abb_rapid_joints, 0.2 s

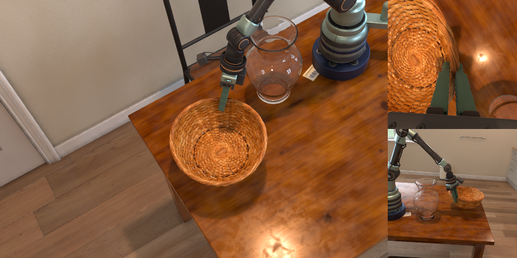R joints 43 16 117 29 -137, 325 -300 128, 23 -21 -95, -97 -9 -21, 8. Camera 1135 -10 1306, -50 -25 -83, -25 96 -13
MoveAbsJ [42.8,15.7,117.1,29.4,-136.7], vmax, fine, tool0;
g_MoveTo 8.1;

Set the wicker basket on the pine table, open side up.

MoveAbsJ [35.9,14.9,118.1,28.8,-137.1], vmax, fine, tool0;
g_MoveTo 0.0;
